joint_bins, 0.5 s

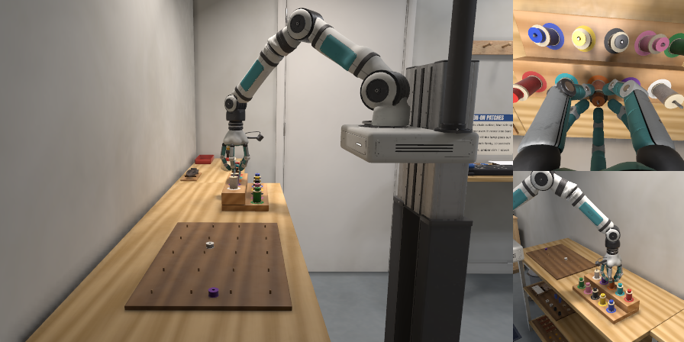R joints 39 46 89 0 45 -78, 524 -377 130, 0 0 -100, 78 63 0, 32, tips 0 -24 147, 23 -7 147, 14 19 147, -15 20 147, -23 -7 147. Torso joints 808. Base. Camera 455 1190 396, -1 -98 -18, -100 1 1

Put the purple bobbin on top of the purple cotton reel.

125 114 135 128 135 131 53 128 128 128 128 128 127 128 128 128 128 128 127 128 128 128 128 128 128 128
